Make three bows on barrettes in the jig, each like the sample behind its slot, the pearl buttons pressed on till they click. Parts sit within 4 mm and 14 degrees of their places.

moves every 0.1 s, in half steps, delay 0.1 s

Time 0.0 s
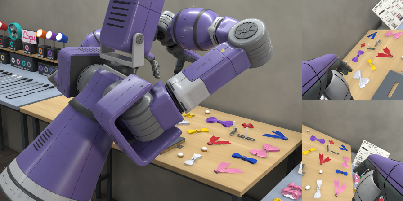C518 R533592570500600500587500548096t515488623i521606624m504606625r487607622e563545502 L498609651500600500413500451096t515512623i521394624m504394625r487393622e419608640

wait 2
R497504499500502504500
R490508499500504512500
R485512498499506517500e503504498
R479516496498508524500e505504492
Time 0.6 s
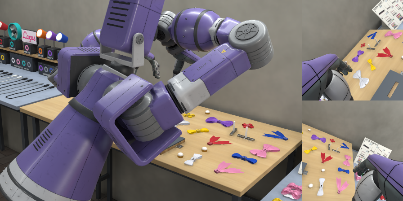C518 R532593570495600500588505547096t515488623i521606624m504606625r487607622e563546502 L498609651500600500413500451096t515512623i521394624m504394625r487393622e419608640

R471518494500512531500e507506491
R464520494498516539500e509510492
R456518494497520546500e511514491
R450514495497526553500e513518490
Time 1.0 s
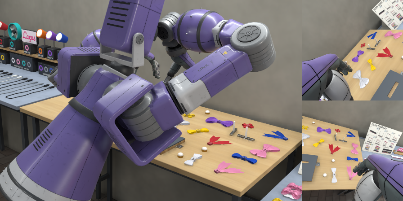C518 R523597568466594501588531536096t515488623i521606624m504606625r487607622e565548501 L498609651500600500413500451096t515512623i521394624m504394625r487393622e419608640

R443508495494532560500e513518490
R440498497491536563500e513518490
R436488499488540570500e515522486
R435476504485546576500e516524484
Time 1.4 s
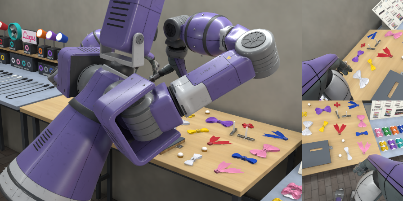C518 R508596568428569511570571511096t515488623i521606624m504606625r487607622e568552498 L498609651500600500413500451096t515512623i521394624m504394625r487393622e419608640

R441460510478552581500e514524485
R448446518473558586500e516528484
R461432528467562590500e516532484
R478422537461564591500e515530482
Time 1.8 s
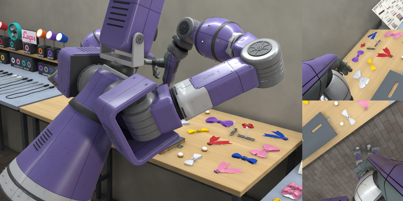C518 R496584573410521538513596476096t515488623i521606624m504606625r487607622e571557495 L498609651500600500413500451096t515512623i521394624m504394625r487393622e419608640

R499414545454566598500e515534479
R524414551448564599500e515536479
R549418559442564605500e513534478
R574426565435562609500e513536478
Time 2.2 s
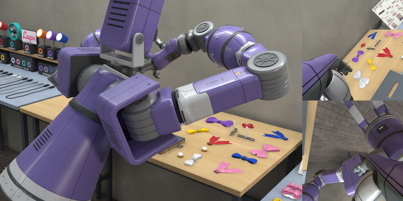C518 R499566583432488573442570458096t515488623i521606624m504606625r487607622e573562492 L498609651500600500413500451096t515512623i521394624m504394625r487393622e419608640

R598440567430558612500e513538478
R621460565428556618500e511536475
R636484559428552620500e509538476
R644510549427548623500e509540472
